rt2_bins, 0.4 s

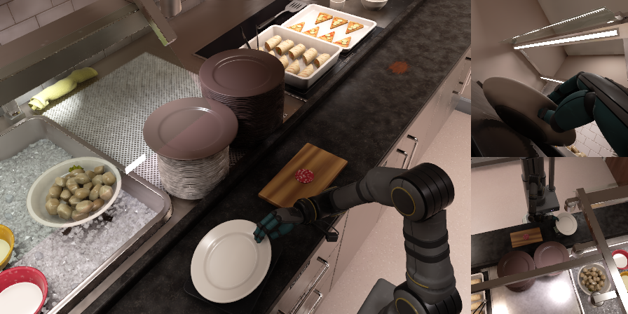R 418 87 974, 30 82 -49, 31 40 86, 0, tips 15 36 102, 17 47 104, 6 47 104. Camera 81 559 1821, 46 -54 -70, -78 -62 -4

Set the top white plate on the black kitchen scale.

0 124 120 100 100 140 132 255 128 129 127 128 129 128 128 128 128
